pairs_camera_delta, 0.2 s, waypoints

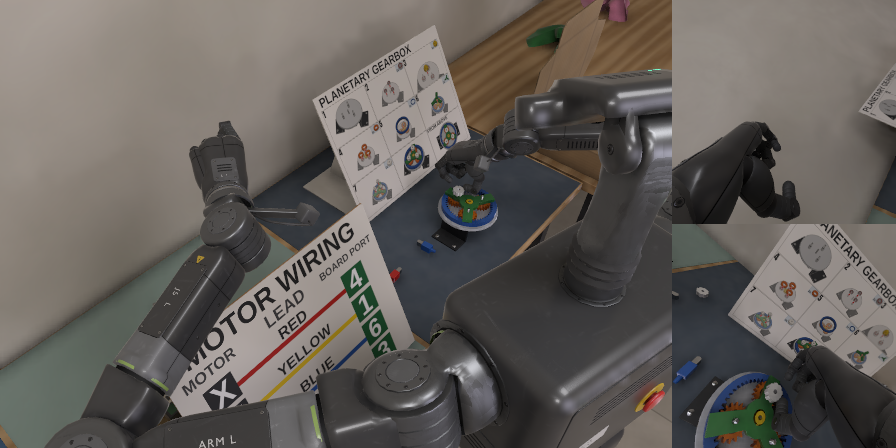R 264 -80 1306, 1 69 72, -74 -48 47, 14, tips 15 26 107, 17 67 108, 6 43 74, -10 40 66, -21 39 60. L -174 -93 946, -26 -3 96, 10 99 6, 29, tips 15 -16 107, 16 -77 107, 6 -43 74, -10 -40 66, -22 -39 59. Base. Camera 958, 0 -70 -72

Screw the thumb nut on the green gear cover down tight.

R: position x=-12 y=+12 z=-11 rotation rx=+0.0 ry=-0.1 rz=+0.1 grip=-1 thumb thumb_x=+4 thumb_y=+2 thumb_z=-1 index index_x=+0 index_y=+0 index_z=+1 middle middle_x=-1 middle_y=+0 middle_z=+0 ring ring_x=-1 ring_y=+0 ring_z=+0 little little_x=+0 little_y=+0 little_z=+1 | L: rotation rx=+0.1 ry=+0.0 rz=+0.0 grip=-1 thumb thumb_x=+0 thumb_y=+0 thumb_z=+0 index index_x=+0 index_y=-1 index_z=+0 middle middle_x=+0 middle_y=+0 middle_z=+0 ring ring_x=+0 ring_y=+0 ring_z=-1 little little_x=+0 little_y=+0 little_z=+0 | base forward=+0 left=+0 turn_left=+0.0
